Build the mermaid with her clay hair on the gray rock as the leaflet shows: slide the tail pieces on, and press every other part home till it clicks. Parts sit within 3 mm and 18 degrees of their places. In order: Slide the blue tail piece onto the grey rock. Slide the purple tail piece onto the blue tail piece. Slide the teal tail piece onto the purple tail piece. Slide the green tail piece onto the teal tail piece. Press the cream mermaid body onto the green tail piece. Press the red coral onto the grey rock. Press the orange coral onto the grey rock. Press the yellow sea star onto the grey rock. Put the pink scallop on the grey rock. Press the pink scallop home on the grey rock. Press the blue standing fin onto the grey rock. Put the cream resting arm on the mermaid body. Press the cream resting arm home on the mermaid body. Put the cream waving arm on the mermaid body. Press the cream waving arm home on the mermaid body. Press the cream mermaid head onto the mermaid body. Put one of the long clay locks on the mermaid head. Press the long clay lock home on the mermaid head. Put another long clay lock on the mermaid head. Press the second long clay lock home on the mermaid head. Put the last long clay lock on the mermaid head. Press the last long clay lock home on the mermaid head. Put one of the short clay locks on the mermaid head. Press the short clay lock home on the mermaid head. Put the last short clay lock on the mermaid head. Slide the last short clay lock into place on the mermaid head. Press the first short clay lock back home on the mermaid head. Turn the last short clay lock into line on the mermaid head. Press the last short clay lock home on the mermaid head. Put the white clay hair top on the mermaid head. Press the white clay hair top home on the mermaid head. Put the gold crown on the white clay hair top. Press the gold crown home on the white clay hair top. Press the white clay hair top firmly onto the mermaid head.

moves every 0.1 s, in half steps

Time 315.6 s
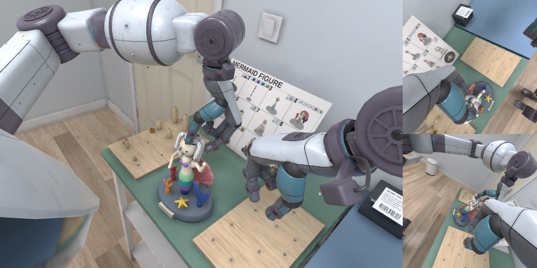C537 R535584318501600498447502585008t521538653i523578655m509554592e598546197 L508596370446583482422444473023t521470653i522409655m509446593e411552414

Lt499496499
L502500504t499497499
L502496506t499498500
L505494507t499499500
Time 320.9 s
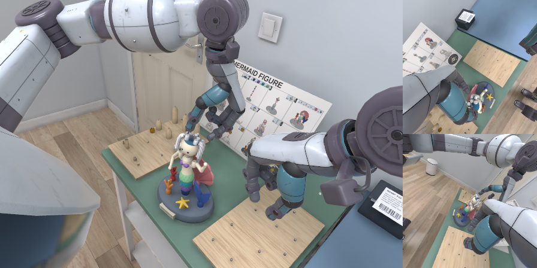C537 R535584318501600498447502585008t521538653i523578655m509554592e598546197 L509587371447583482422444473027t521475653i522409655m509446593e411548413

L494492516
L493506525
L495522519
L498530505
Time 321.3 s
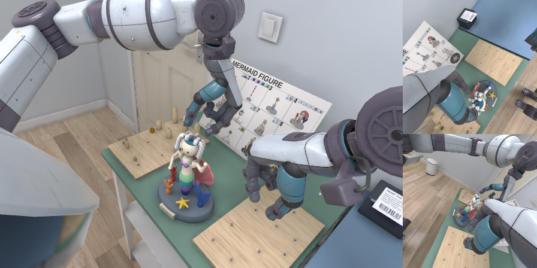C537 R535584318501600498447502585008t521538653i523578655m509554592e598546197 L508588375447583482422444473027t521475653i522409655m509446593e409550413

L500526496
L500516496
hold
hold
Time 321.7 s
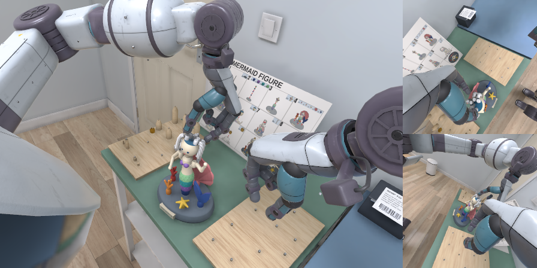C537 R535584318501600498447502585008t521538653i523578655m509554592e598546197 L508591374447583482422444473027t521475653i522409655m509446593e409551414

hold
hold
L500502500
hold
hold
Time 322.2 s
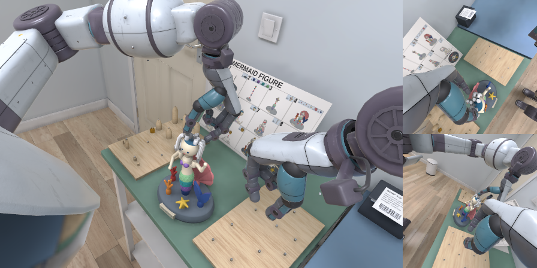C537 R535584318501600498447502585008t521538653i523578655m509554592e598546197 L507592374447583482422444473027t521475653i522409655m509446593e409552414

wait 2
L497504499
L497506499
L499508498
L500508500
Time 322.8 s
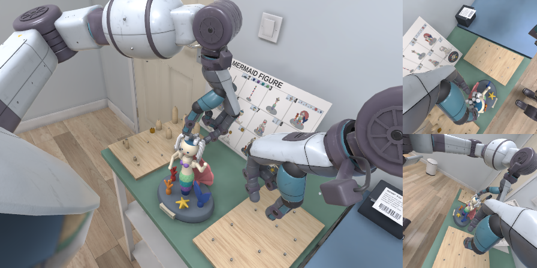C537 R535584318501600498447502585008t521538653i523578655m509554592e598546197 L507593374447583482422444473027t521475653i522409655m509446593e409552414

L500508500
L500508500
L500508500
L500510500
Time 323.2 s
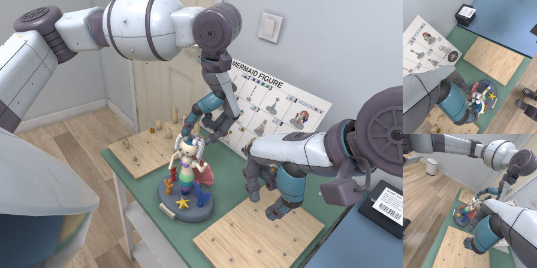C537 R535584318501600498447502585008t521538653i523578655m509554592e598546197 L507594374447583482422444473030t521477654i522409655m509446593e409553414

L500510500
L502510499t501496499e497496499
L500500500t501494499e502500499
Lt502492499
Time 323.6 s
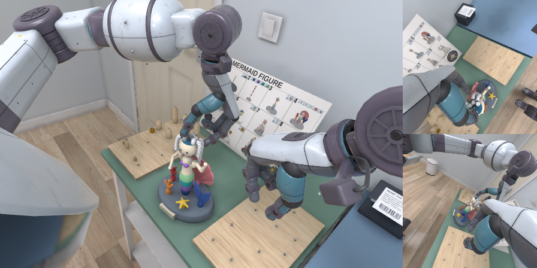C537 R535584318501600498447502585008t521538653i523578655m509554592e598546197 L507594374446582482422443473031t520479653i522409655m509446593e409553414

L501500502t502492500
Lt502493500
hold
hold
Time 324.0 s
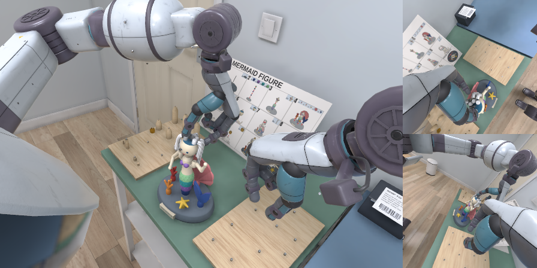C537 R535584318501600498447502585008t521538653i523578655m509554592e598546197 L507594374447583482422444473028t521476653i522409655m509446593e409553414

L502504499t501494499
hold
L499506498499500498500
L495504498
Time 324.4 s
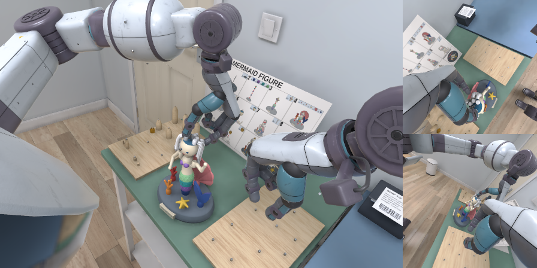C537 R535584318501600498447502585008t521538653i523578655m509554592e598546197 L507594374447583482422444473028t521476653i522409655m509446593e409553414

L495504498
L495504498t502494500
hold
hold
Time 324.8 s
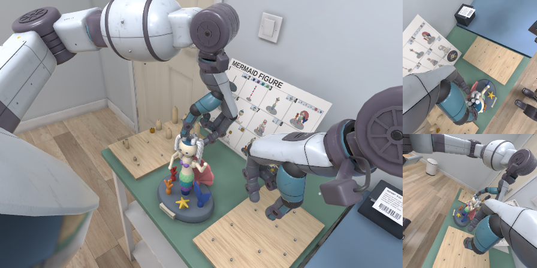C537 R535584318501600498447502585008t521538653i523578655m509554592e598546197 L506594374447583482422444474027t521475653i522409655m509446593e408553414

hold
hold
L500506500
hold
hold
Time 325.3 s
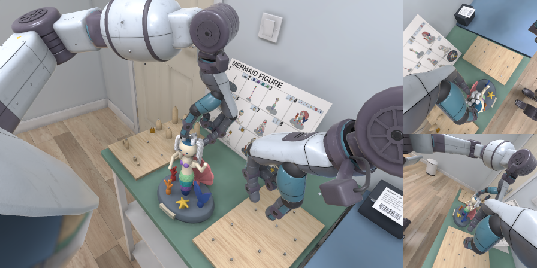C537 R535584318501600498447502585008t521538653i523578655m509554592e598546197 L506594374447583482422444474027t521475653i522409655m509446593e407553414

L497506499
hold
hold
hold
L500500500t501495499
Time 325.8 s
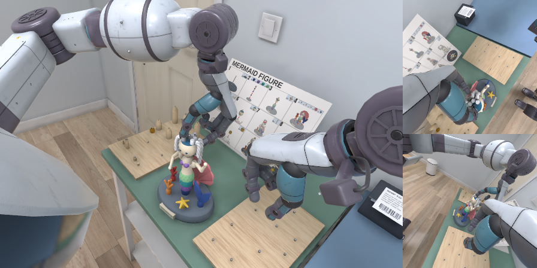C537 R535584318501600498447502585008t521538653i523578655m509554592e598546197 L505594374447583482422444474027t521475653i522409655m509446593e407553414

L498494501
L500488500
L504484498
L524480496504500494500t500502500
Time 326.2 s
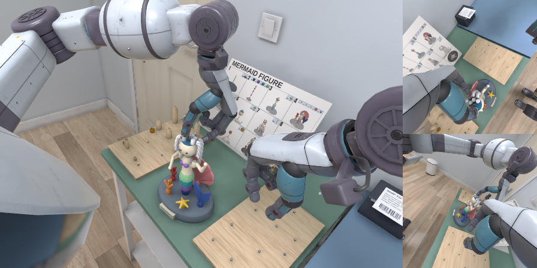C537 R535584318501600498447502585008t521538653i523578655m509554592e598546197 L506592374447583482421444474023t522471653i522409655m509446593e407553414

L548480495505500487500t499504501
L566496487508500477500
L570518481510500472500e522504501
L548536479509500476500t500501500e508512503
